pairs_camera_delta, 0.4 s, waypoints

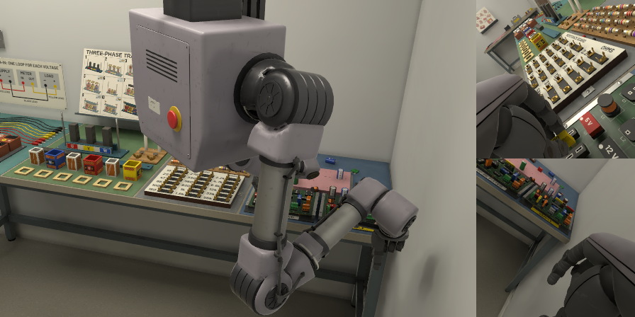R 340 245 1126, -3 90 43, 33 -40 85, 23, tips 15 20 124, 23 73 126, 5 43 74, -11 40 66, -27 38 59. L 91 114 1629, -13 88 46, 94 26 -24, 0, tips 15 -38 123, 21 -54 125, 5 -53 125, -12 -43 56, -28 -40 51. Base. Camera 844, 3 -91 -42

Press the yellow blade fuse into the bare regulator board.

R: position x=+0 y=+0 z=+0 grip=+1 thumb thumb_x=+0 thumb_y=+0 thumb_z=+0 index index_x=+0 index_y=+1 index_z=+0 middle middle_x=+0 middle_y=+1 middle_z=-1 ring ring_x=+0 ring_y=+0 ring_z=+0 little little_x=+0 little_y=+0 little_z=+0 | L: position x=-2 y=+6 z=+2 rotation rx=-0.1 ry=+0.1 rz=-0.1 grip=-1 thumb thumb_x=+6 thumb_y=-36 thumb_z=-20 index index_x=-2 index_y=+25 index_z=-14 middle middle_x=+0 middle_y=+20 middle_z=-13 ring ring_x=+0 ring_y=+0 ring_z=+0 little little_x=+0 little_y=+0 little_z=+0 | base forward=+0 left=+0 turn_left=+0.0
